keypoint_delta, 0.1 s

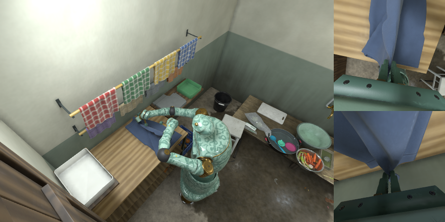R -236 1381 1057, -48 80 35, -65 -6 -75, 8. L 55 1295 824, -15 98 11, 65 2 76, 9. Base. Camera 2275, 3 76 65, 100 -4 0

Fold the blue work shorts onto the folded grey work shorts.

R503505508496502491502501498 L512514515494500495500500502 B500500500
